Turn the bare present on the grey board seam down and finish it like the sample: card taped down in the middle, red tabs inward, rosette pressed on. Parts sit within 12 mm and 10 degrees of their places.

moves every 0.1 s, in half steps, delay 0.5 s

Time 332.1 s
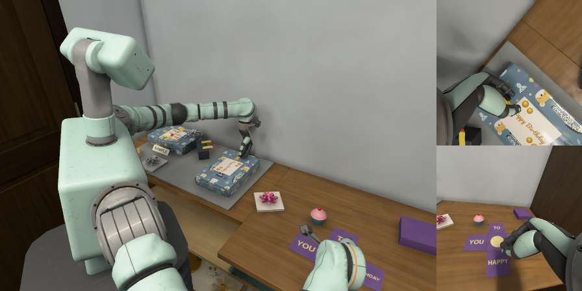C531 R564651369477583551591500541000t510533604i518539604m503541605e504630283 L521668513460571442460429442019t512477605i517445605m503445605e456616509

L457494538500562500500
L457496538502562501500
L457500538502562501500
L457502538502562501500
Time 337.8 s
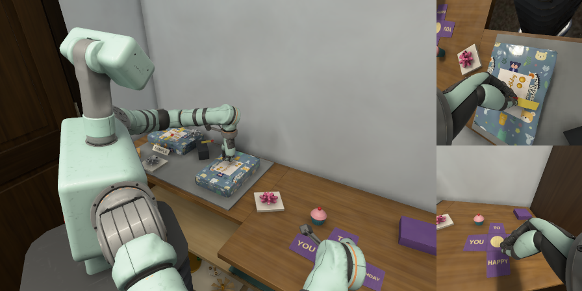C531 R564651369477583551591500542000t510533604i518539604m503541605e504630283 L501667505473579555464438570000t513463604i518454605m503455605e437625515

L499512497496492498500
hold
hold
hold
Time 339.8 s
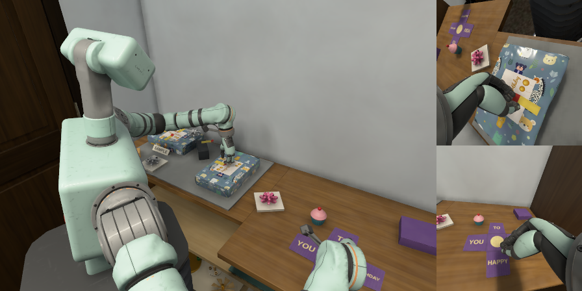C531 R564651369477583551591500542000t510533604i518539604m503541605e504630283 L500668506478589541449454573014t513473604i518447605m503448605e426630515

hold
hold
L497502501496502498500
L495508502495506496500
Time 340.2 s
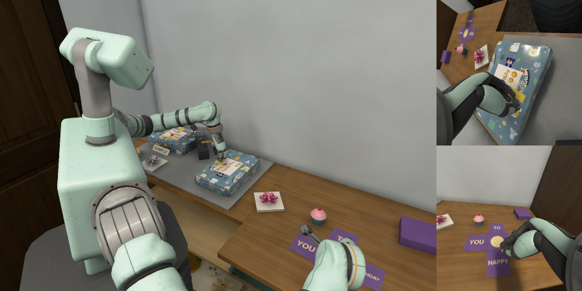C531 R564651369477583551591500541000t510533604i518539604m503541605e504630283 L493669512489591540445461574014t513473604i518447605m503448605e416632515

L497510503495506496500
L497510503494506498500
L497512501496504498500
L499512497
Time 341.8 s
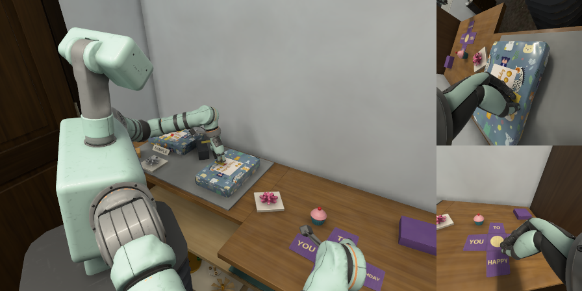C531 R564651368477583551591500541000t510533604i518539604m503541605e504630283 L493673512494593536447466578010t513473604i517453604m503449604e415636513

L519506480i500507498
L512516488
L503520497
L499520497
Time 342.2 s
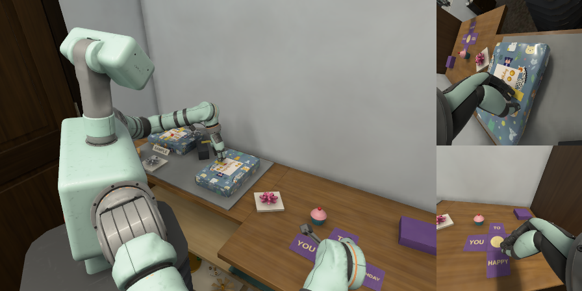C531 R564651369477583551591500542000t510533604i518539604m503541605e504630283 L495669511493593536448466578018t513473604i518441607m503446606e417633515

L499518497e503520488
L498516499i500498501
Li500495502
Li500493503m500494503
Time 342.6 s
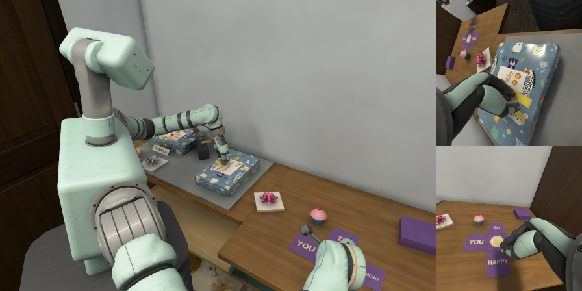C531 R564651369477583551591500541000t510533604i518539604m503541605e504630283 L498672509493593536447466578014t513474604i518448605m503447605e420635513

L496508505i500492503m500492503
L495486507i500491503m500491503
L492466508i500490503m500491503
L494468504m500496501
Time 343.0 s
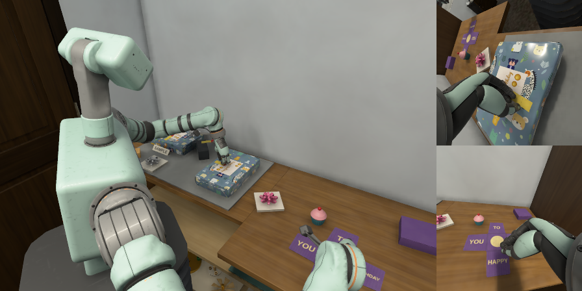C531 R564651368477583551591500541000t510533604i518539604m503541605e504630283 L498673508494593536447467578009t513474604i518453603m503453603e420637512

Li500501499m500502499
Li500504499
L498496499m500503499
L500494500
L500484500504500502500
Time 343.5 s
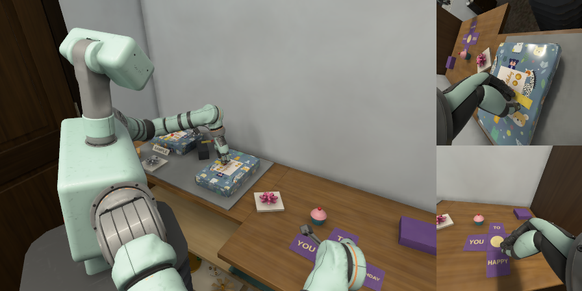C531 R564651369477583551591500542000t510533604i518539604m503541605e504630283 L498669509493593536447466578017t513473604i517444606m503444606e420634514

L498474499506500502500
L498478499504498502500
hold
L498496499
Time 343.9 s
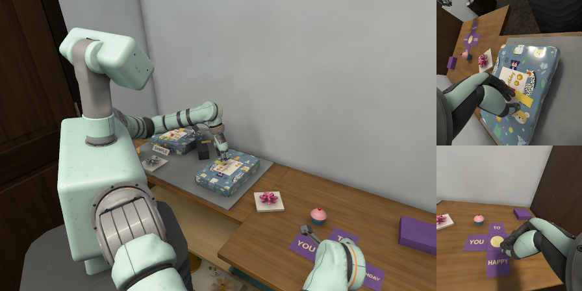C531 R564651369477583551591500541000t510533604i518539604m503541605e504630283 L498668509493593536448466578015t513474604i517447606m503447605e420634514

hold
hold
Lt499504501i500495501m500503498
Lt499515502i499483502m501512488
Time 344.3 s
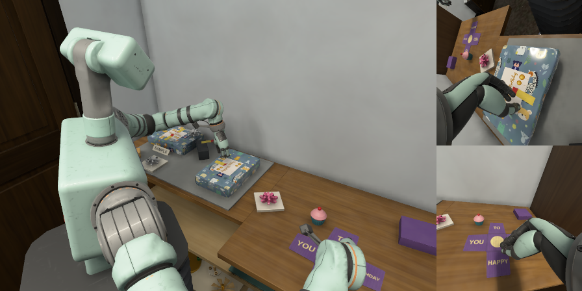C531 R564651369477583551591500541000t510533604i518539604m503541605e504630283 L498665509492592539447463577014t513474604i517447606m503447605e421631516

Lt500528501i497472500m501515473
Lt501530499i496471498m501513464
Lt500525497i496479496m501505470
Lt500514497m501500484
Lm501500494
Li500497499m500500498
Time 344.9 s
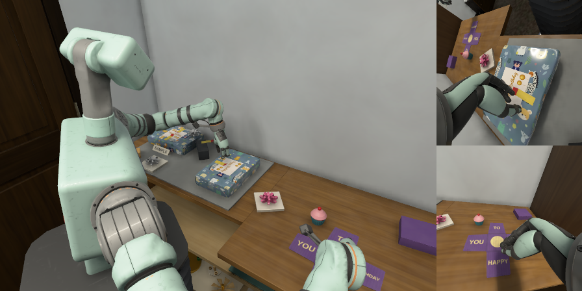C531 R564651369477583551591500541000t510533604i518539604m503541605e504630283 L498665509492592539447463577028t512486606i517432608m504458593e421631516

hold
L497496503500502500500t500498501i500503501m500500499
L489488521496508494500t500493501i500509496
L480482546493514486500t500490498i500512493
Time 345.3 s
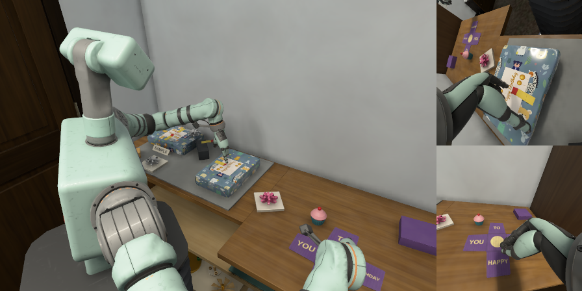C531 R564651369477583551591500541000t510533604i518539604m503541605e504630283 L498665509492592539447463577059t513510604i513415605m505463564e421631516

L469484578488524477500t500488494i500511488e456510496
L460488605485534470500i500510489e456518492
L453496619485536463500i501510493e467518490
L453504621487534460500t497502492i501510497e488514493
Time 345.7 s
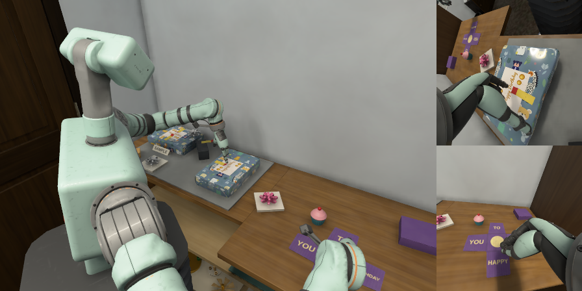C531 R564651369477583551591500542000t510533604i518539604m503541605e504630283 L497663513496593537450466579053t513507604i513421605m505463563e419630516

L455512620489532460500t499504490i501504499
L459520611492528462500t499501487i500504499
L469526578497520471500t500494492i500502500
L481528544499512482500t501489495i500502500
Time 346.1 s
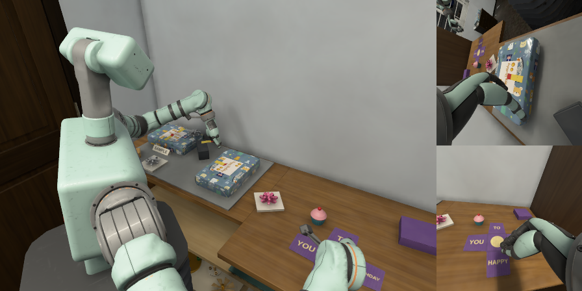C531 R564651369477583551591500541000t510533604i518539604m503541605e504630283 L490662532523594526463484591031t514491605i513432593m505463563e410633515

L492516518t500495500i500502500
L497504503t500496500i501508498m500500498
L499498497502500501500t500497499i500499500m500500499
Li500498500m499500500
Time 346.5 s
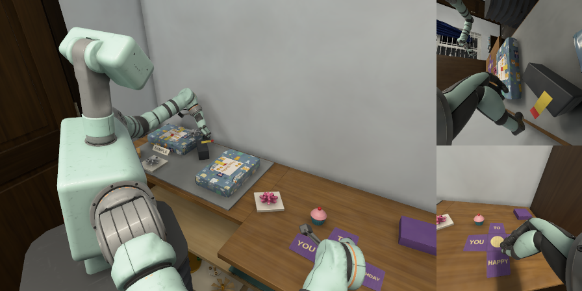C531 R564651369477583551591500541000t510533604i518539604m503541605e504630283 L482666554552585511480499598029t513492593i514439591m505463563e415632515

L501498498t500499498i500498500m500500501
L509510499t500499499i500499500
L517524501500498500500t500499500
L520526500
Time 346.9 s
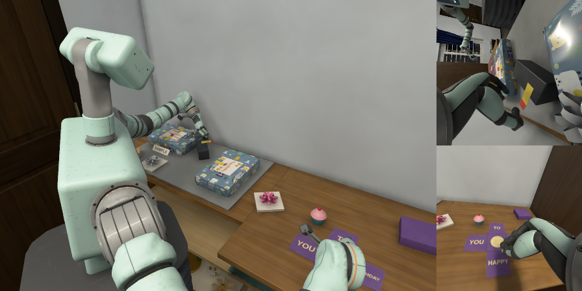C531 R564651369477583551591500542000t510533604i518539604m503541605e504630283 L481669557555583510482500598019t513485592i514443591m505463561e418631516

L517522501
L513520501
L509516499
L505506498
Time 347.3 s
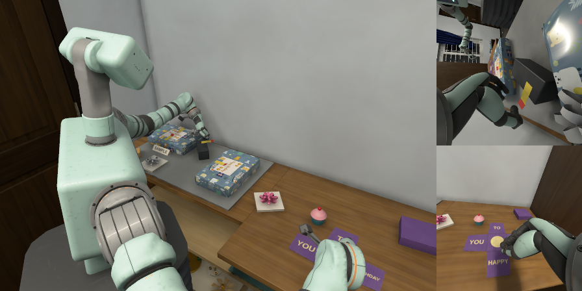C531 R564651369477583551591500541000t510533604i518539604m503541605e504630283 L484672557555583510482500598018t514482590i514440591m505463562e421632515

L501500498
hold
hold
Lt501497500i500502501
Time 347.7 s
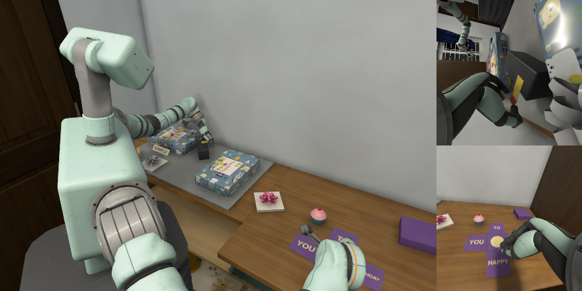C531 R564651369477583551591500541000t510533604i518539604m503541605e504630283 L487677558555583510482500598018t514482591i514440591m505463562e426631515

Lt501495500i500504501
Li501505500
Li500505500
Lt500498500i501505500
Lt500498500i500505500
Lt500498500i501505500
Lt500497500i500505500
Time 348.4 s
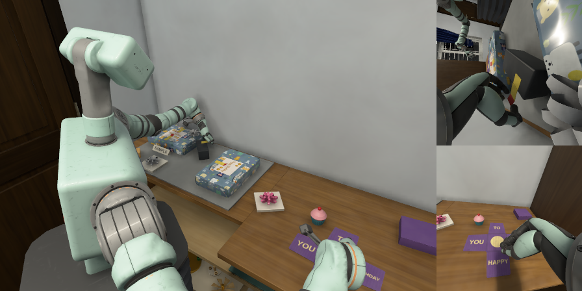C531 R564651369477583551591500541000t510533604i518539604m503541605e504630283 L487677558555583510482500598014t514479591i514442592m505463562e427631515

Lt500497500i500501500
Lt500501499i500502499
Lt500498498i501504497m500500498
Lm500500497
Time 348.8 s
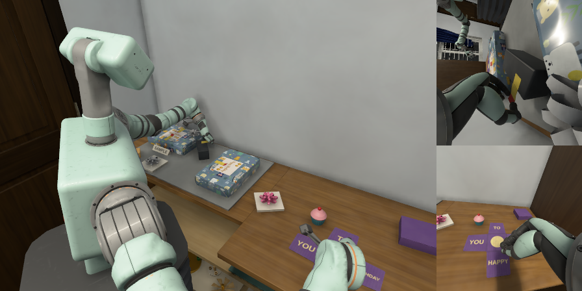C531 R564651369477583551591500541000t510533604i518539604m503541605e504630283 L487677558555583510482500598008t514476591i515448592m505463562e427631515

L498496499
Lm500500497
Lm500500497
hold
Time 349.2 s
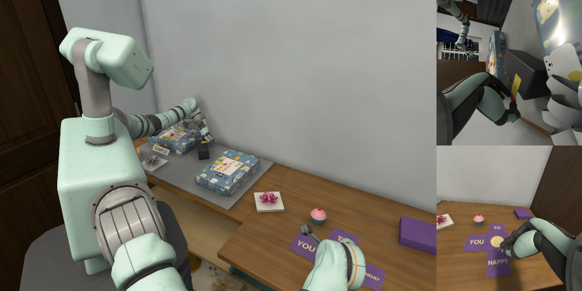C531 R564651369477583551591500541000t510533604i518539604m503541605e504630283 L487677558555583510482500598007t514475591i515449593m505463562e427631515

hold
hold
hold
hold
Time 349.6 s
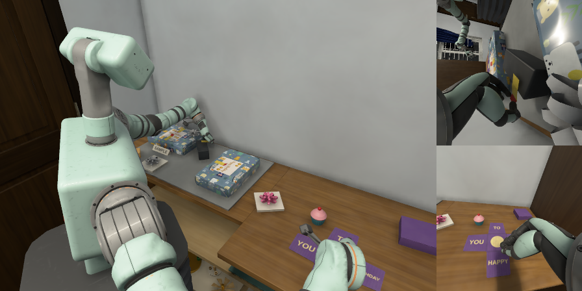C531 R564651369477583551591500541000t510533604i518539604m503541605e504630283 L487677558555583510482500598007t515475591i515449592m505463559e427631515

L497488497m500500499
L495480496
L494478498
L494478498
L494474498500498500500
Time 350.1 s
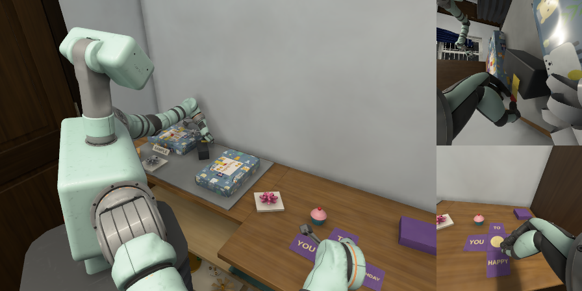C531 R564651369477583551591500541000t510533604i518539604m503541605e504630283 L487677558555583510482500598007t515475591i515449592m505463557e427631515

L496472494500494500500
L506466476500474500500
L514460456499454502500
L518464442499442502500
